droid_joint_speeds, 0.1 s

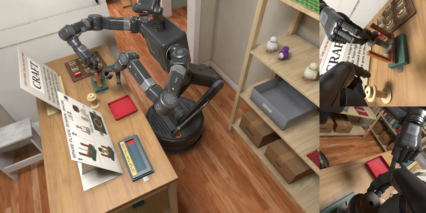R joints 110 32 -78 78 128 -92 -62, 499 -95 994, 1 0 -100, -42 91 0, 38, tips 16 20 125, 24 74 126, 6 72 125, -10 43 56, -22 42 51. L joints 94 47 -58 129 74 -77 10, 452 96 976, 36 7 -93, -43 90 -10, 72, tips 15 12 123, 15 -106 124, 6 -44 74, -10 -40 66, -21 -39 60. Torso joints 174. Base. Camera 630 1116 1852, -27 -60 -75, -87 49 -8

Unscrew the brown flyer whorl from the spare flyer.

[0.02, 0.33, -0.02, 0.49, -0.21, 0.62, 0.90, 0.58, 0.001, -0.011, 0.001, 0.000, 0.016, 0.000, -0.002, 0.014, 0.000, 0.000, 0.000, 0.000, 0.000, 0.000, 0.000, 0.00, 0.00, 0.00, 0.01, 0.00, 0.00, 0.01, 0.26, 0.000, 0.000, 0.000, 0.000, 0.000, 0.000, 0.000, 0.000, 0.000, 0.000, 0.000, 0.000, 0.000, 0.000, 0.000, 0.000, 0.000, 0.000, 0.00]
